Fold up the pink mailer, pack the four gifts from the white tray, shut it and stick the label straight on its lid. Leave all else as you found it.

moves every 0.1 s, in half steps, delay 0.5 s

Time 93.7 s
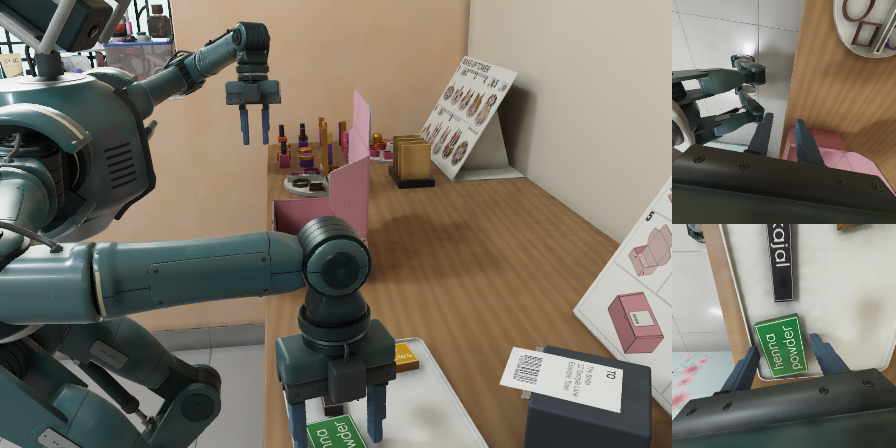C522 R498614376500600500595500532070e424557363 L456577564500598482600500502030e406547625

hold
R500500500500500500495
hold
R500494500500500500495
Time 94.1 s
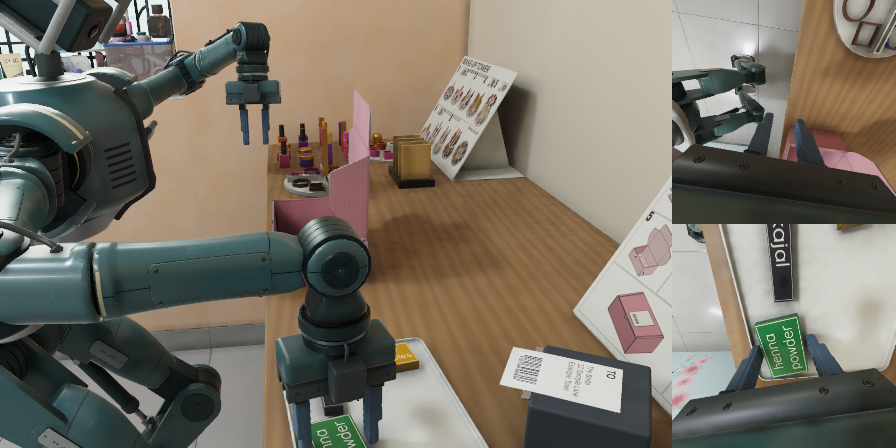C522 R498614376500600500595500532060e424557363 L456577564500598482600500502030e406547625

R498468501
R498438501500500500504
R500424500
R500428500
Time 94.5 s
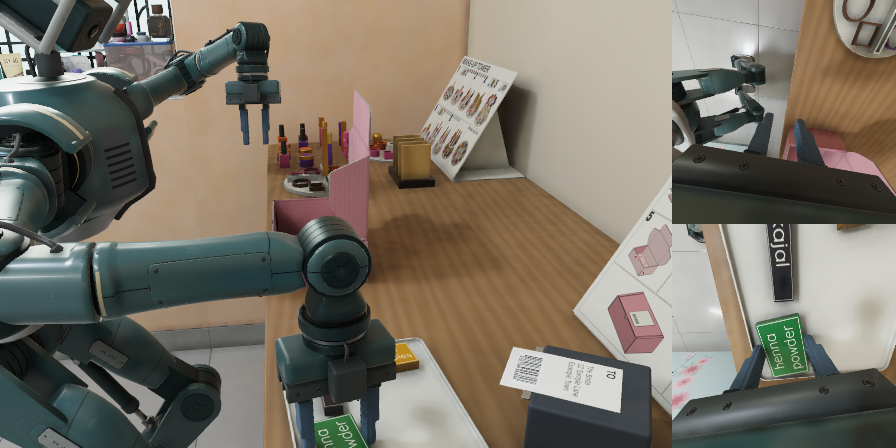C522 R498614376500600500595500532055e424557363 L456577564500598482600500502030e406547625

R500458500
R500486500
hold
R500500500
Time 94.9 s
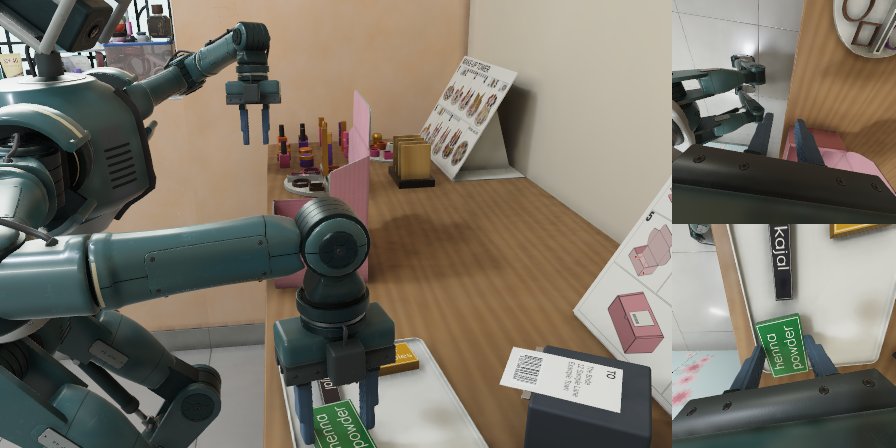C522 R498607376501600500595499532054e424556363 L456577564500598482600500502030e406547625

hold
hold
hold
R499502498
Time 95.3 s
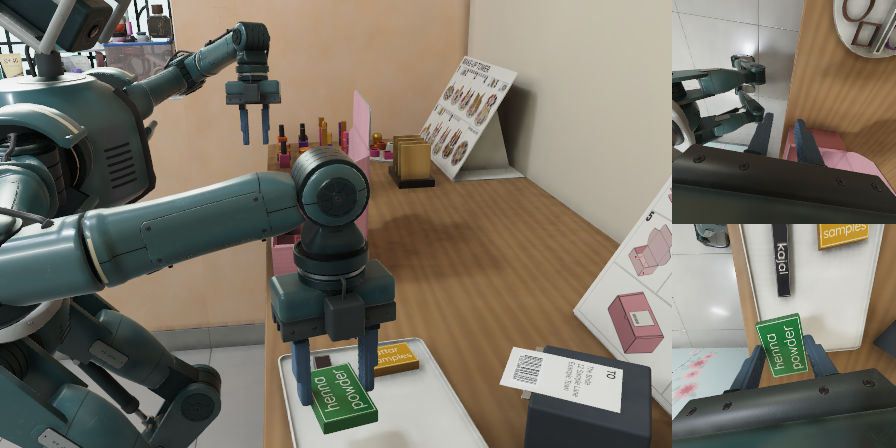C522 R498597376500600500595500532054e425555364 L456577564500598482600500502030e406547625

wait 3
R483460516500496500500
R467424539500492500500
R464430567500474500500
R469458586500454500500
R477482600500442500500
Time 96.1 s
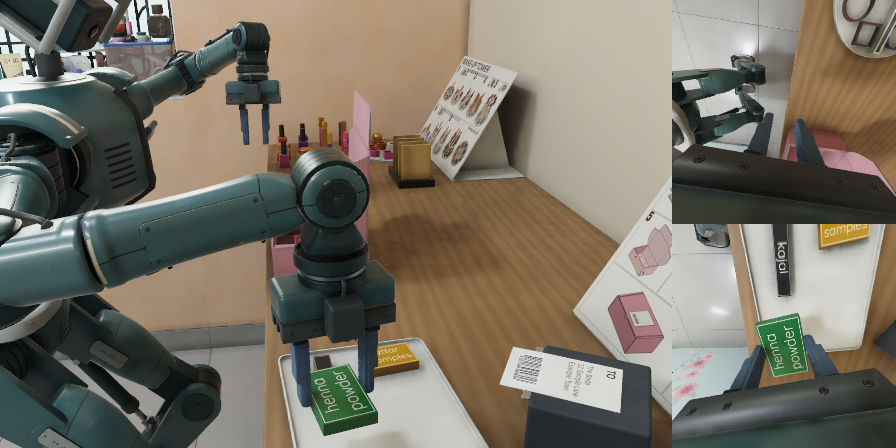C522 R498597376500600500595500532054e425555364 L456577564500598482600500502030e406547625

R479494606501436502500e525488513
R481500609499434503500
R480498607500432500500
R478500608501432502500
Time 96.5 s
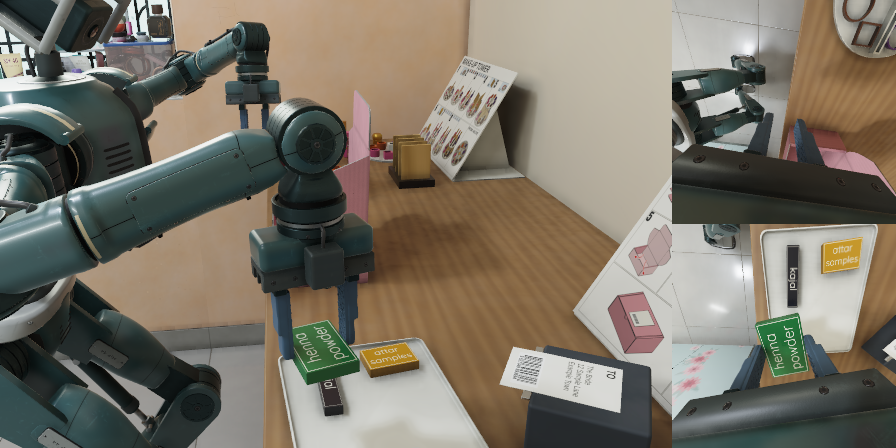C522 R492586384501600500591499541054e424553363 L456577564500598482600500502030e406547625

R480500607501434502500
R483502609500440500500
R485502608500446500500
R485502608500456500500e566486554
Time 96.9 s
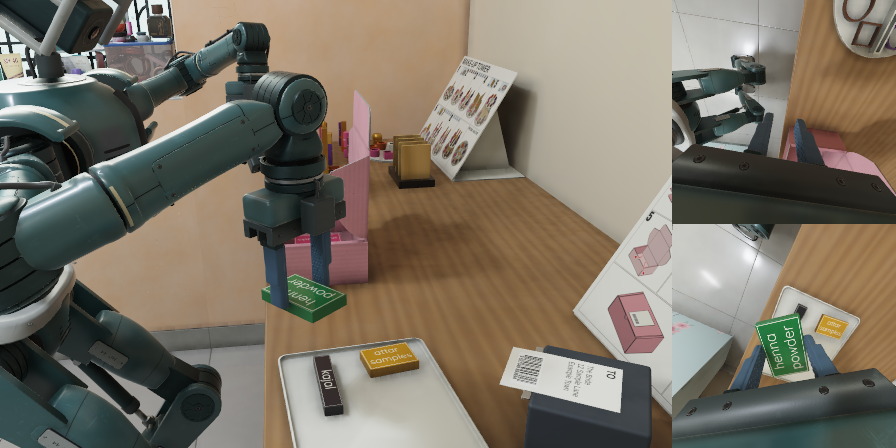C522 R488584403501600500568500573054e429551365 L456577564500598482600500502030e406548624

R487504607500468500500e563484557
R491504607502478499500e563486568
R494506608503488501500
R496506607
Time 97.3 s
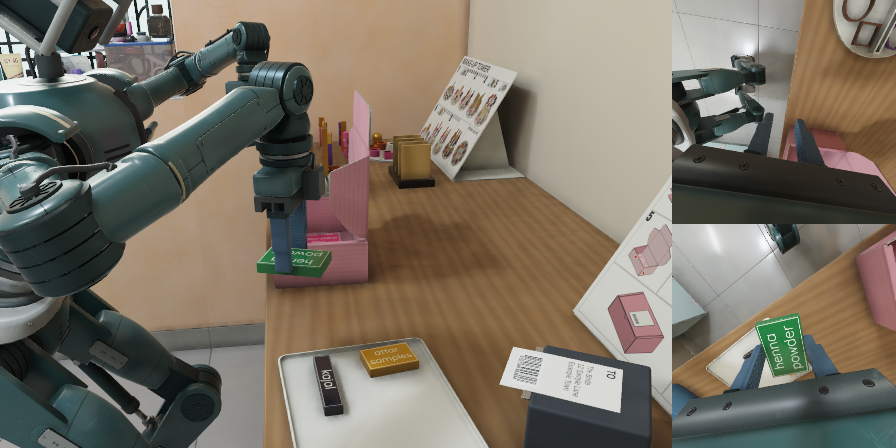C522 R483584430501600499519500598054e441550372 L456577564500598482600500502030e406547624

R497508606500498500500
R508510606
R522512602
R535520594
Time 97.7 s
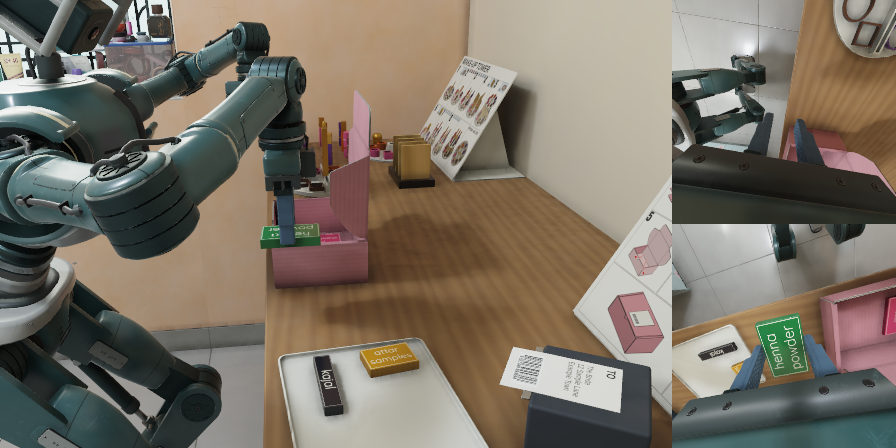C522 R480584451501600499493501600054e455547386 L456577564500598482600500502030e406548624

R541534582
R533558553
R520578524e507534515
R509588505e503534501
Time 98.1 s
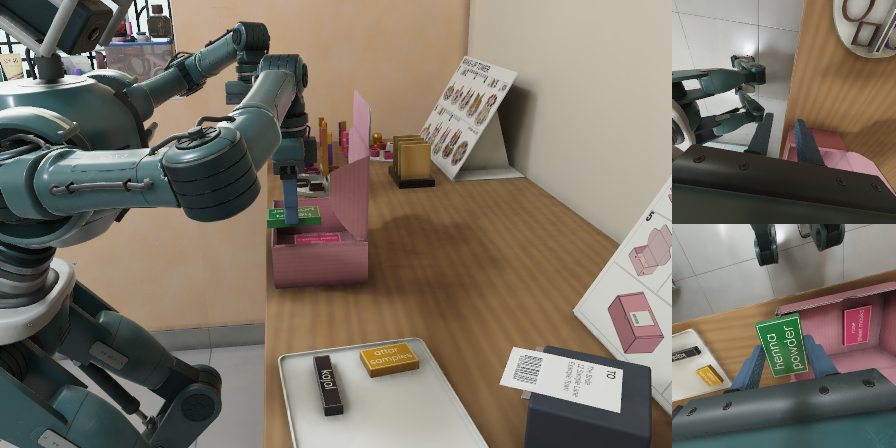C522 R479586474500600499489501599054e468546406 L456577564500598482600500502030e406548624

R503586501e502540495
R502566499
R501540497
R501520497
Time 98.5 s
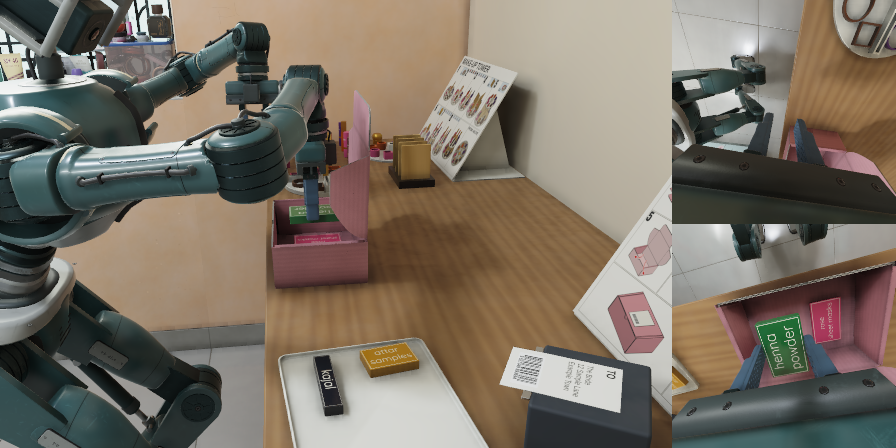C522 R486592494499600500489500599054e473549422 L456577564500598482600500502030e406548624

R500506500
hold
hold
R500500500499500498514
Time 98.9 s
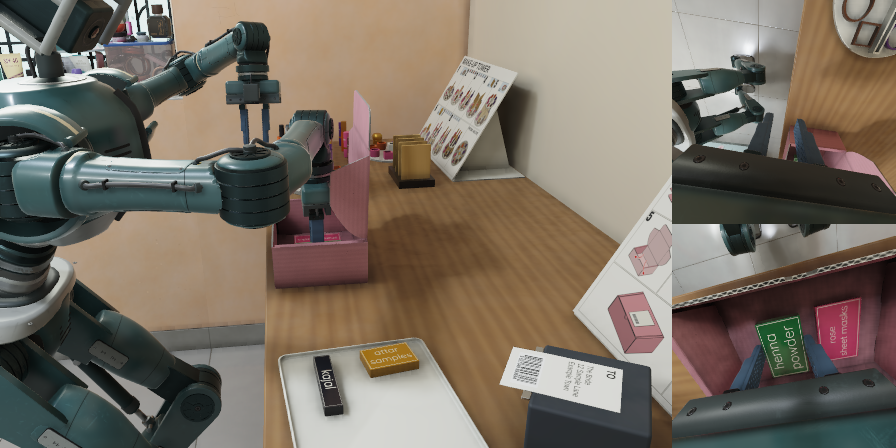C522 R488610496500600500489500599054e474557423 L456577564500598482600500502030e406547624

hold
hold
hold
R500476500
R500434500
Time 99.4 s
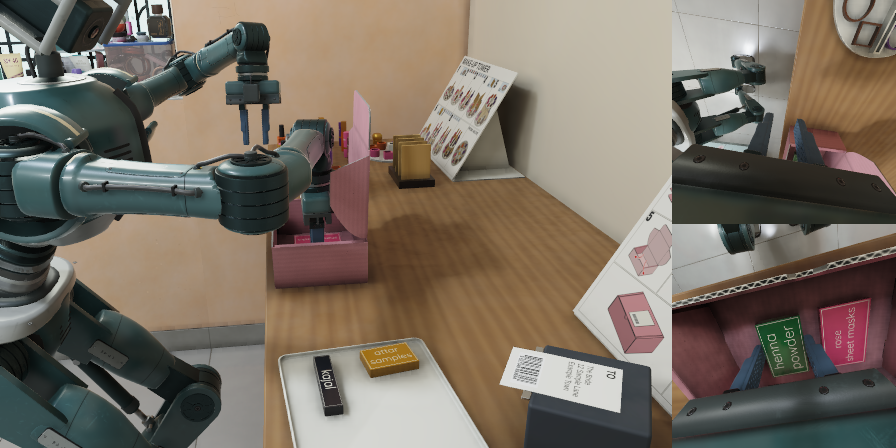C522 R488614496500600500489500599054e474558422 L456577564500598482600500502030e406547624

R497406499
R494398496
R486412478
R469438450
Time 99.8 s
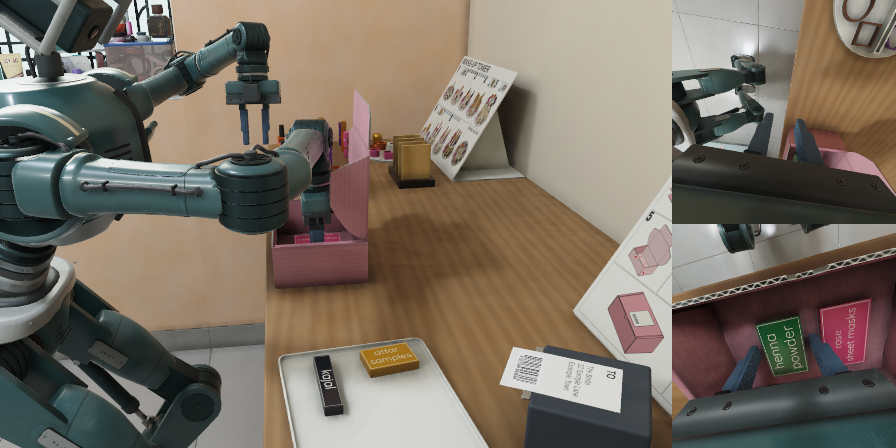C522 R488614496501600500489500599068e474558422 L456577564500598482600500502030e406547624

R462462425501500502500
R464480411
R475490401
R489492397
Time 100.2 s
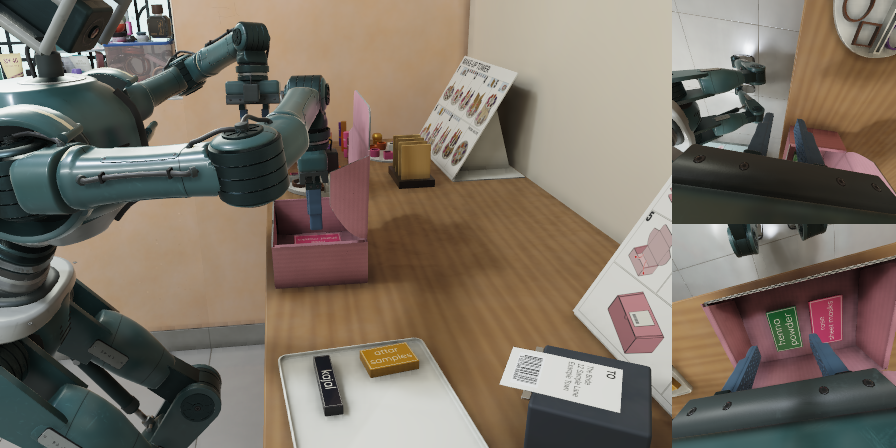C522 R488596495501600500489500599068e473549422 L456577564500598482600500502030e406547624

R500494397
R507496398e444502420
R514496399
R525492403498496501500
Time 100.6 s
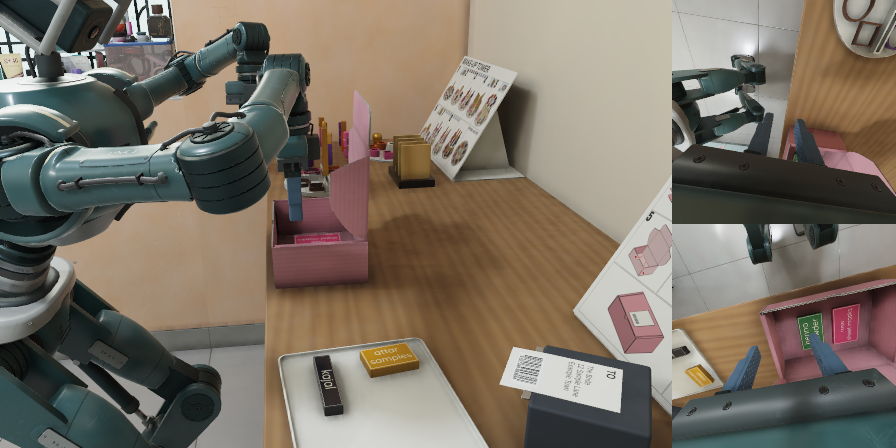C522 R480586478501600500489500599068e469546408 L456577564500598482600500502030e406547624

R540494408498490501504
R554494415500488500500
R567496424500486500503
R575500433498484501500
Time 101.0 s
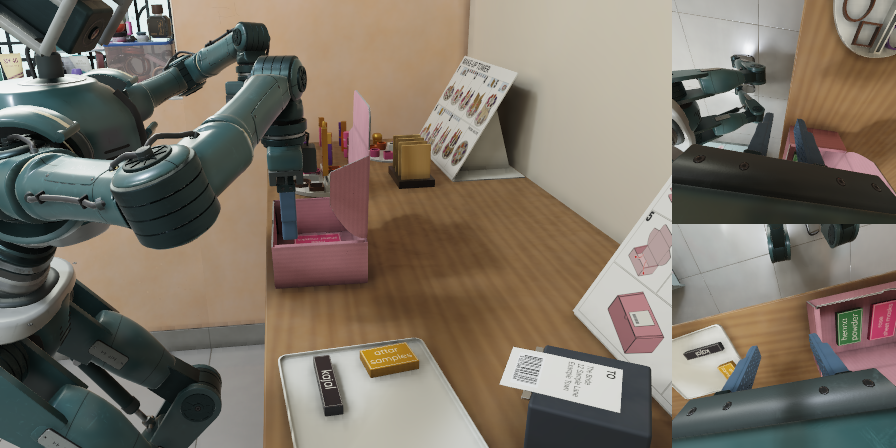C522 R480585458501600500489500599068e458547389 L456577564500598482600500502030e406548624

R577512437498486501500
R573528439499488498500
R566546442499492498500
R558564448
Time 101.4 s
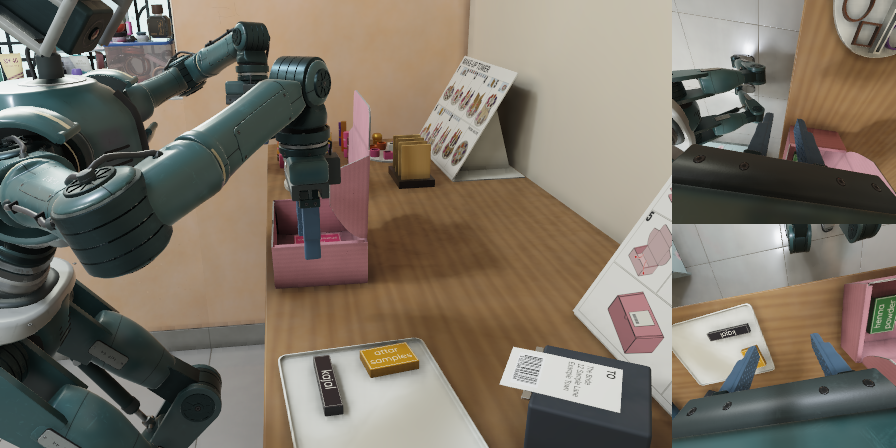C522 R488583438501600501483499599072e448549378 L456577564500598482600500502030e406548624

R542556461
R519528483
hold
R501500502
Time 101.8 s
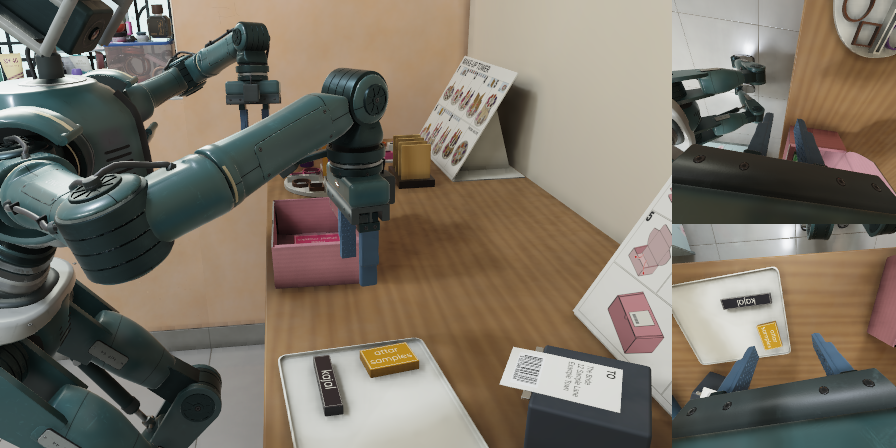C522 R505586423500600501473499596075e449551378 L456577564500598482600500502030e406548624

hold
R503514501500500500495
R503534503
R503550503498502501495e502510499
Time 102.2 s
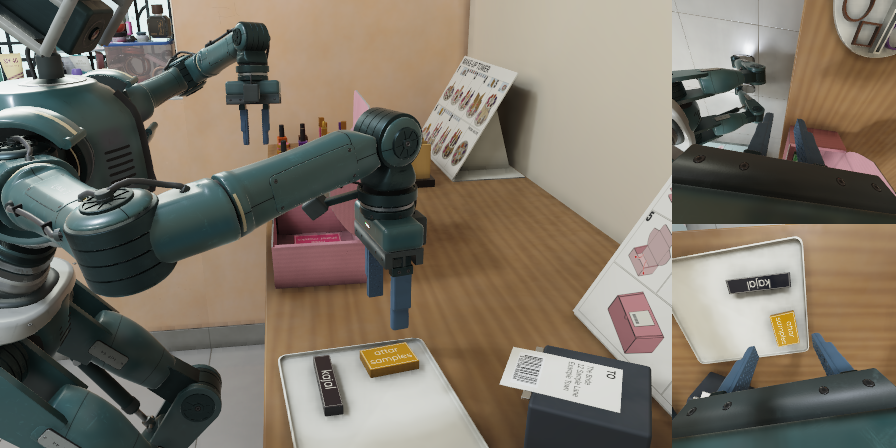C522 R513596415500600501472499596075e449555379 L456577564500598482600500502030e406548624

R503554503e500510500
R503548503500500500495
R503542501500500500500
R500536500
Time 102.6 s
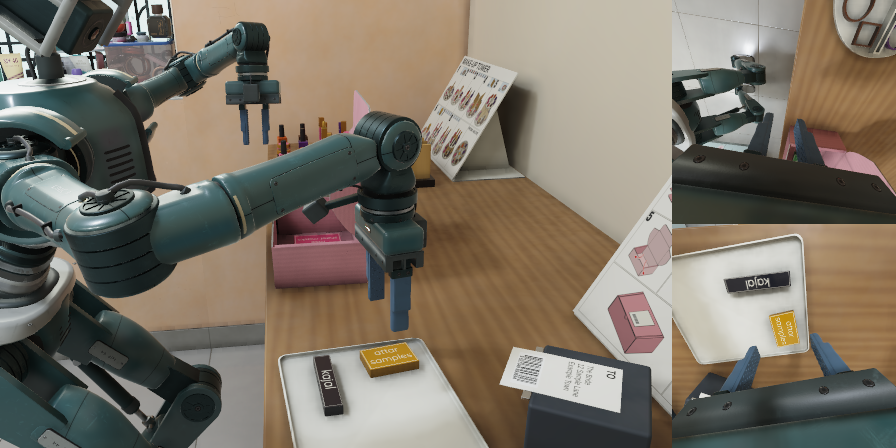C522 R514598415500600500472500596070e449555379 L456577564500598482600500502030e406548624

R499534498
R499528498
hold
R500502500500500500497
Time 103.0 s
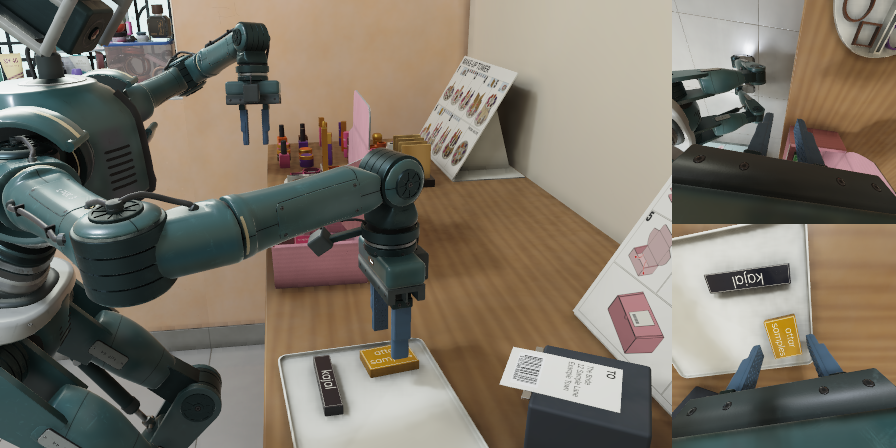C522 R514608416500600500472500596060e450558379 L456577564500598482600500502030e406548624

hold
R501500502500500500495
R501500502500500500495
R500500500500500500495
